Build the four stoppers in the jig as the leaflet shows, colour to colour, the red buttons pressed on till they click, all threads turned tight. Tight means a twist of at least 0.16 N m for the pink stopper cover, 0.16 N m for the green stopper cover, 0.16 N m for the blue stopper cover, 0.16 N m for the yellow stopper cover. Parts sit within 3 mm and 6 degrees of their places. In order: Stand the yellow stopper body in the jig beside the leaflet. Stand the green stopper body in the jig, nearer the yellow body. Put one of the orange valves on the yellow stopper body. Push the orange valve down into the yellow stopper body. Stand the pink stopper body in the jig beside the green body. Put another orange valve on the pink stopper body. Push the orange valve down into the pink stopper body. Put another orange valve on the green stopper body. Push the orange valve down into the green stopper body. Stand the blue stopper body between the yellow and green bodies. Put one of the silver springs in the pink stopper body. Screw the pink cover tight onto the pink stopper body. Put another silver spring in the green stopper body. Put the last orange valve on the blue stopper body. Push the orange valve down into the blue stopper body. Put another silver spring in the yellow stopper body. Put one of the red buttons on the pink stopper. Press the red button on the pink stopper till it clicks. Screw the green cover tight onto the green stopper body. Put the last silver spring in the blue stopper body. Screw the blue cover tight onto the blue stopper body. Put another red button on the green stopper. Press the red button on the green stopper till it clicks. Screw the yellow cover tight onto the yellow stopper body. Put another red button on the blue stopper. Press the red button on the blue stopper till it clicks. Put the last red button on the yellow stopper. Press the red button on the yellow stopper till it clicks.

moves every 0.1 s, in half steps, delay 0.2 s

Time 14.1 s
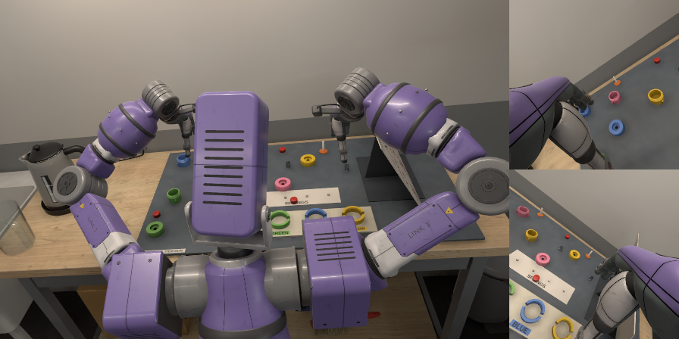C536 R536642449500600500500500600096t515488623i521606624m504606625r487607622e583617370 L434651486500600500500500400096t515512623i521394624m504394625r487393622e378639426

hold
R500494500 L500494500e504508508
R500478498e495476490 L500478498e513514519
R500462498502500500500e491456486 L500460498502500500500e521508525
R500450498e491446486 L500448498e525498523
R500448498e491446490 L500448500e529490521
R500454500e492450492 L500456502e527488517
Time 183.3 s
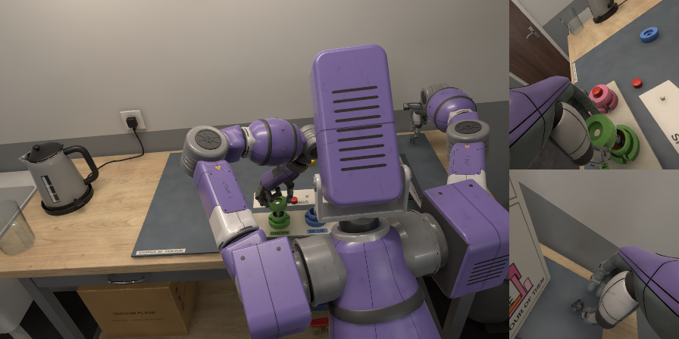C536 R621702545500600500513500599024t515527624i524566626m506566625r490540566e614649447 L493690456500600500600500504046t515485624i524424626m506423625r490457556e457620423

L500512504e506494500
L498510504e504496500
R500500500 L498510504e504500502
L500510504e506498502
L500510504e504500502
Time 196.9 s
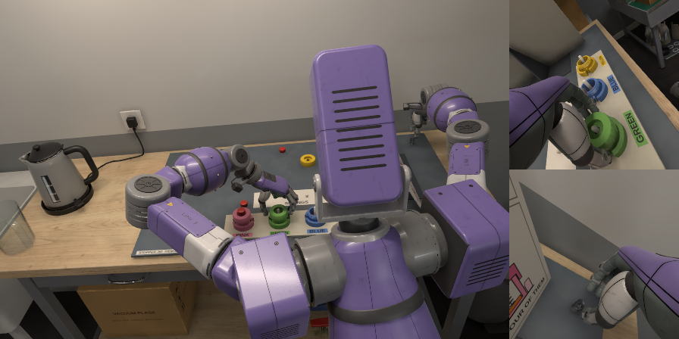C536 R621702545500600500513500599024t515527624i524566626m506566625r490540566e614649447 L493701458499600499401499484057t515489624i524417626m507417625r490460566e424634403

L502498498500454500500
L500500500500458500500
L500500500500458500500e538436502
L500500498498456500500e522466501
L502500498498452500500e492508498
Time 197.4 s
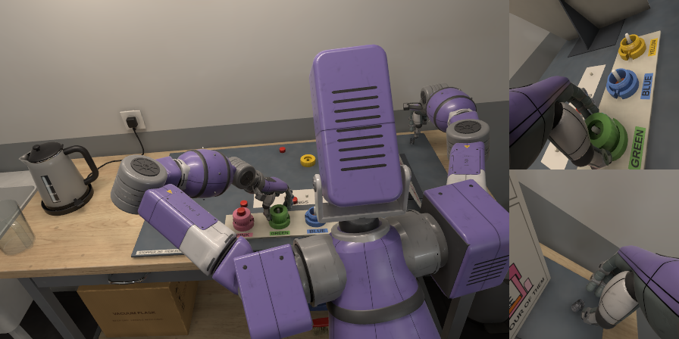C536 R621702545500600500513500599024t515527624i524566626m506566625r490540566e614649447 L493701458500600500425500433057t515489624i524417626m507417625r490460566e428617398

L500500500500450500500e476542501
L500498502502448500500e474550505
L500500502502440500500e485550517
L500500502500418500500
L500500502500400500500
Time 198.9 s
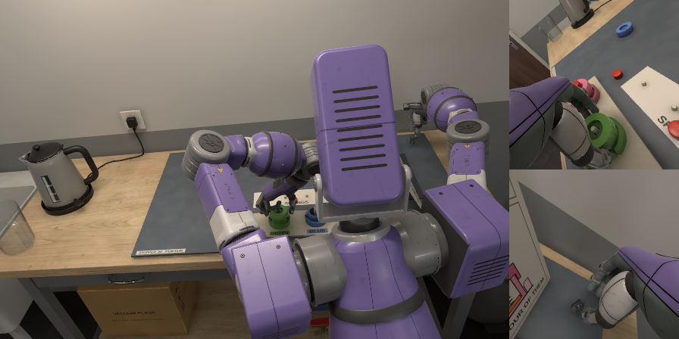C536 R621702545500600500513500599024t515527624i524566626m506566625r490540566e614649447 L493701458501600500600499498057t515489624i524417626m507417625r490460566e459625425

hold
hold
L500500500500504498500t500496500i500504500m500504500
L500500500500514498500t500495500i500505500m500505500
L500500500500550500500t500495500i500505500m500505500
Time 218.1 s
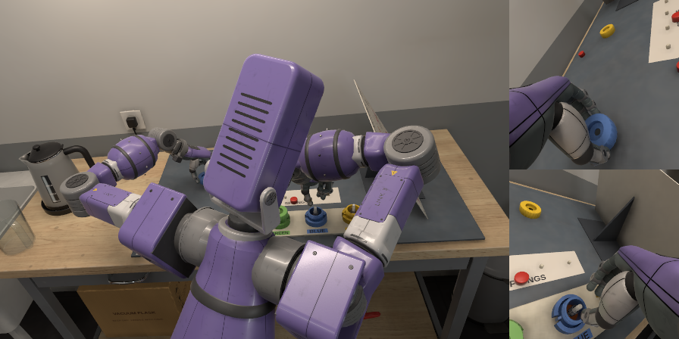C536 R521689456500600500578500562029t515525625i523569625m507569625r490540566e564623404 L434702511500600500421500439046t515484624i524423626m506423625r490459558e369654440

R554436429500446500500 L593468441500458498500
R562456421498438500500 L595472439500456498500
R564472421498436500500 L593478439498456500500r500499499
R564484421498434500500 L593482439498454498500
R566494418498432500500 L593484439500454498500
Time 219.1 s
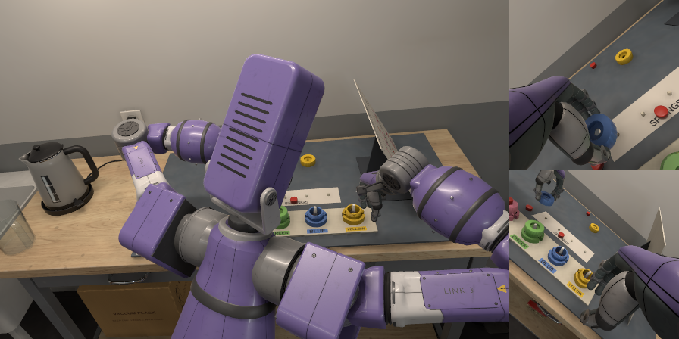C536 R551672416500600500482500598032t515523625i523570626m507570626r490540566e593637332 L483689479500600500488500401046t515484625i524423626m506423625r490457556e401635468

R523564473500478500500 L599492437498454500500e678432491
R509552487500490498500 L595494439500456500500e665436467
R502530496 L585500444500460500500e640450455
L574504452500466500500e614472456
R500500500 L554510463500476498500e582496468
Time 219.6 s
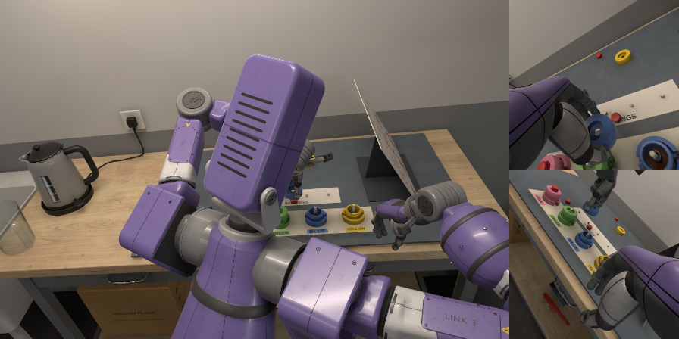C536 R558687407500600500459500591032t515523625i523570626m507570626r490540566e588647315 L508687463500600500530500405046t515484625i524423626m506423625r490457556e447619471

L537516474500484498500
L517514489
hold
L500500500
hold
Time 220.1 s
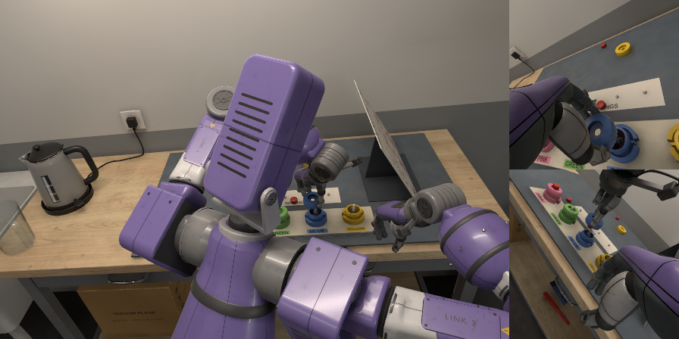C536 R558687407500600500459500591032t515523625i523570626m507570626r490540566e588648315 L519690456500600500546500411046t515484625i524423626m506423625r490457556e468617464

hold
L502504500
L502510502
L502512502
L502510502
L504510502
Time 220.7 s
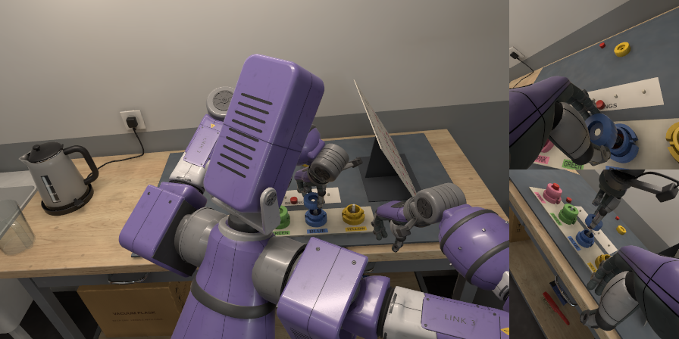C536 R558687407500600500459500591032t515523625i523570626m507570626r490540566e588648315 L519690456500600500545500411046t515484625i524423626m506423625r490457556e468617464

L504510504500498500500
L502512504
L502512502
L502510502
L502510502
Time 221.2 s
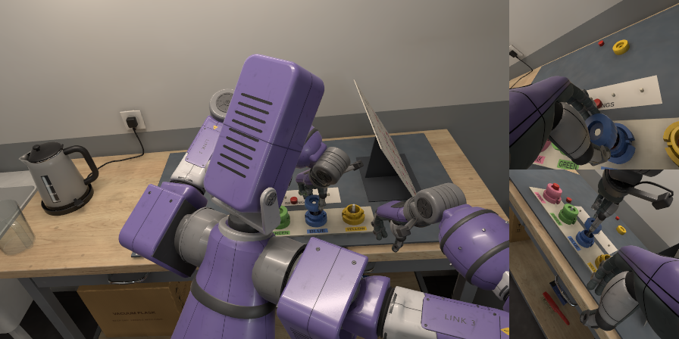C536 R558687407500600500459500591032t515523625i523570626m507570626r490540566e588648315 L520694456500600500546500411046t515484625i524423626m506423625r490457556e469619464

L502512502
L502512500
L500510500
L500510500
L500512500
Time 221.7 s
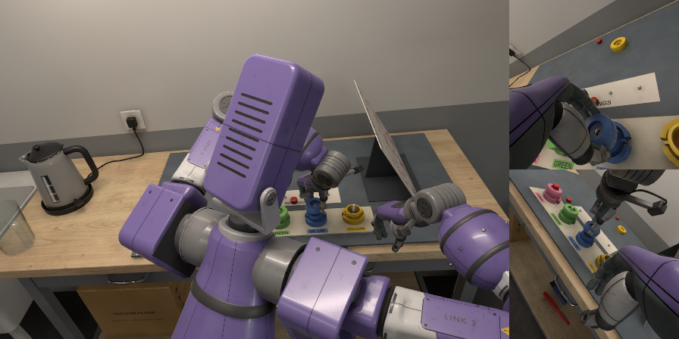C536 R558687407500600500459500591032t515523625i523570626m507570626r490540566e588648315 L520696457500600500546500411046t515484625i524423626m506423625r490457556e470621464

L500512500
L500512500
L500508500
hold
hold
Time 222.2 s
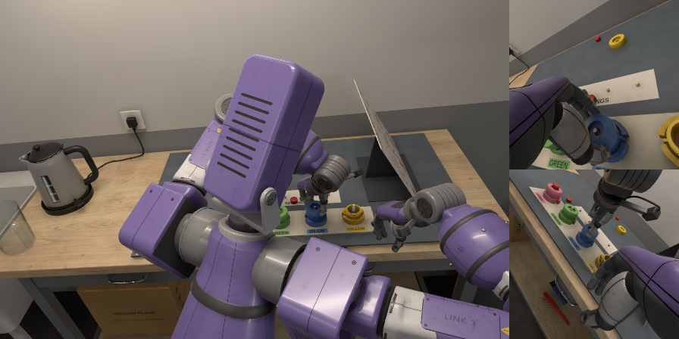C536 R558687407500600500459500591032t515523625i523570626m507570626r490540566e588648315 L520700457500600500546500411046t515484625i524423626m506423625r490457556e471623465

L500502500500544500500t500479496i499511498e478490507
L500502500500588500500t500478496
L498502500500602500500e431482522
L498502500500604502500m500511497
L500502500500604502500e407498527
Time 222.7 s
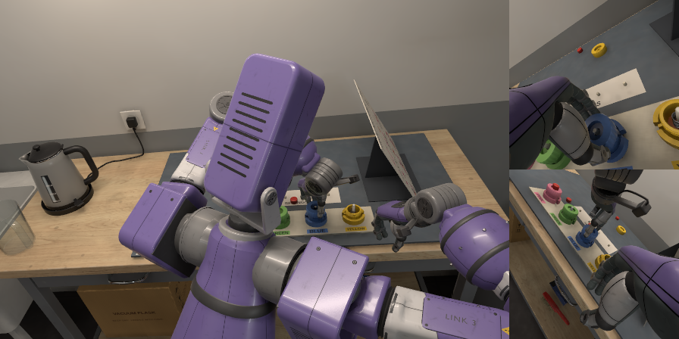C536 R558687407500600500459500591032t515523625i523570626m507570626r490540566e588647315 L521700457500600500516500401046t515484624i524424625m506423625r490457556e466621467

L500502500498602500500
L498502500498604500500e397510519
L498504500500602500500
L498504500500596500500e426504504
L498504500498584500500e458484492
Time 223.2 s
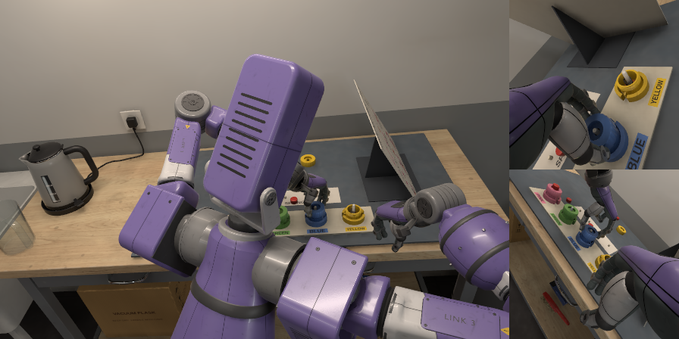C536 R558687407500600500459500591032t515523625i523570626m507570626r490540566e588648315 L521700457499600500428499431046t515484624i524424625m506423625r490457556e442621473

L498504500498576500500
L500502502498566498500e488494497
L500502502498558498500e485530511
L502502502500556500500e481572525
L502502502500562500500t502478495e487600529
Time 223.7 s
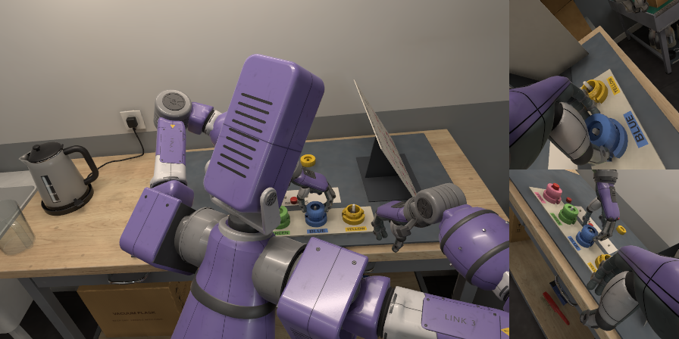C536 R558687407500600500459500591032t515523625i523570626m507570626r490540566e588648315 L521700456500600501400500500046t514484624i524424625m506423625r490457556e431619472

Re498500500 L500502502498576500500e501608526
L500502502498586500500
L500502500498592500500
L500502500500600500500
L500502500500606502500e590524497
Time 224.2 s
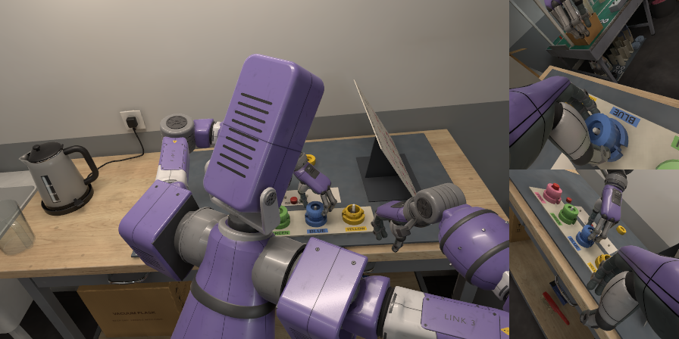C536 R558687407500600500459500591032t515523625i523570626m507570626r490540566e588648315 L521700457500600501421500561046t516484624i524423625m506423625r490457556e431641478

L500502500500606502500
L500502500500604502500e599508485
L500502500500604502500e595490477
L500502500500606502500
L500502498500604502500e581488470
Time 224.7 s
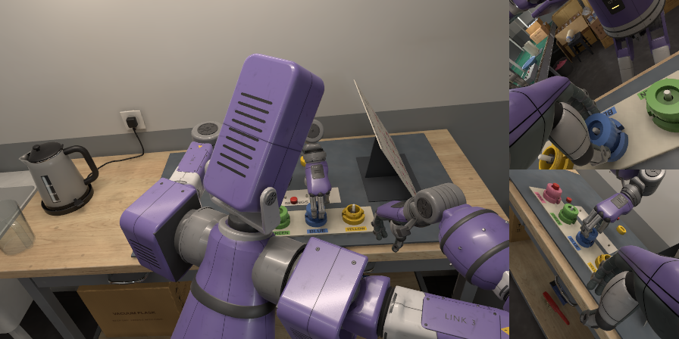C536 R558687407500600500459500591032t515523625i523570626m507570626r490540566e588648315 L521700457501600500504500600046t516484624i524423625m506423625r490457556e453648477

L500502498502602502500e568470468
L500502500502604502500t500485498i500507499m500507499
L500502500502606502500t500496500i500502500m500502500e545468472
L500502500502590500500t500501500i500499500m500499500e533458476
L500500500502548500500t500501500i500498500m500498500
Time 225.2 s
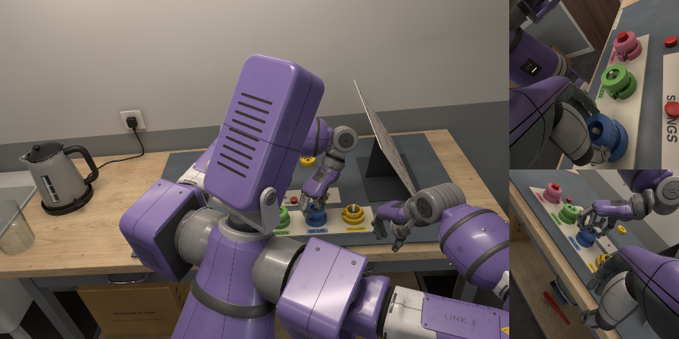C536 R558687407500600500459500591032t515523625i523570626m507570626r490540566e588648315 L520700457501600499585500552046t515485624i524424625m506423625r490457556e473643469

L502500500500498502500t500501500i500498500m500498500
L502500502500446502500t499502500i500498500m500498500
L500500502500412500500t499504500i500496500m500496500r500501502e475514517
L498500502500398498500t499503500r500502506
L498498500500398500500t500501500r500503507e445502527
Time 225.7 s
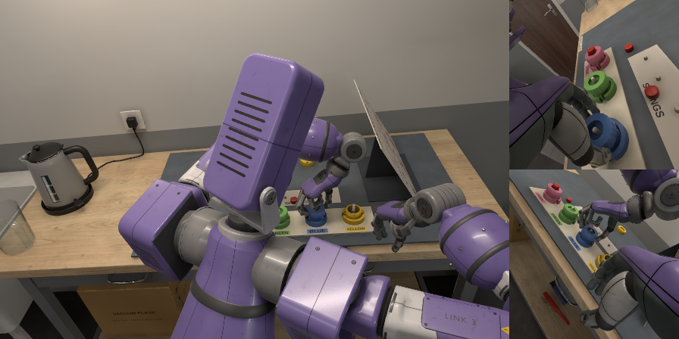C536 R558687407500600500459500591032t515523625i523570626m507570626r490540566e588647315 L521701457500600500595500531052t516487624i524421625m506420625r490457556e476639467

L500498500500400500500r500502506
L500500500500396500500r500500504
L500500500498398498500r500500503
L498500500498400498500e409498523
L498500500500398500500r500500501
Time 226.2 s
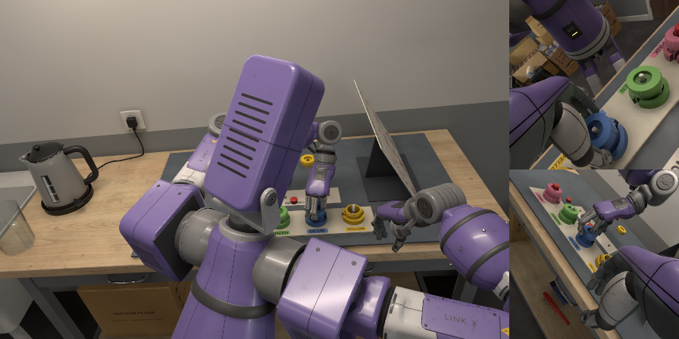C536 R558687407500600500459500591032t515523625i523570626m507570626r490540566e588648315 L521701457500600501528499596057t515490624i524417625m506417625r490460564e460641474

L498500500500396500500e406474509
L500498500500398498500
L500498500500402498500e429454492
L500498498500414498500
L500500498500422498500e479424477
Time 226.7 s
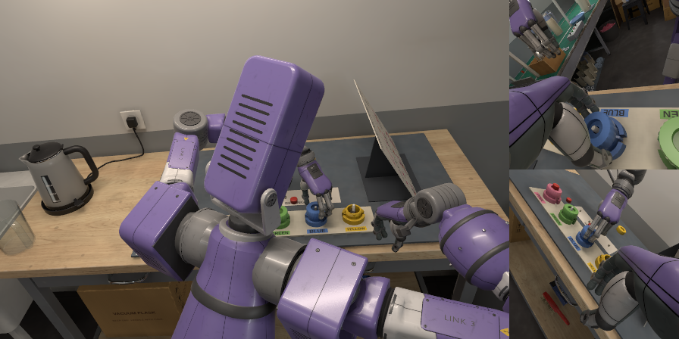C536 R558687407500600500459500591032t515523625i523570626m507570626r490540566e588648315 L520701457499600500437499578057t515490624i524417625m506417625r490460566e437636477

L500502498500434500500
L500498498500452500500
L500498498500464500500
L500500500500470500500
L500500500500470500500e542432458
